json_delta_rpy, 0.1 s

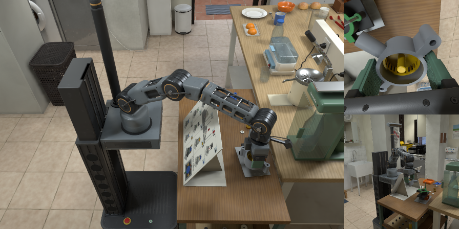R 568 -317 1119, 1 -1 -100, -1 -100 1, 71. Base. Camera 301 -969 1964, -4 72 -69, 100 2 -4

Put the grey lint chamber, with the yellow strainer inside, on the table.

{"arm": {"position": {"x": -12.9, "y": -21.4, "z": -7.2}, "rotation": {"roll": -0.3, "pitch": 0.1, "yaw": 6.3}, "grip": 0.65}}
